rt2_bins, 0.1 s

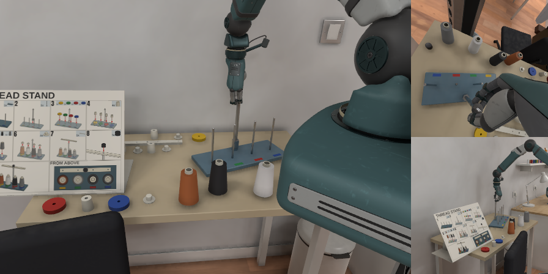R 504 -323 1002, 20 -56 -80, -28 75 -60, 17, tips 15 31 124, 24 62 125, 5 63 124. Base. Camera 22 497 1309, 54 -72 -44, -79 -61 3

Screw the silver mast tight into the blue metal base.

0 128 128 128 127 127 88 249 128 128 128 128 128 128 128 128 128 128 128 128
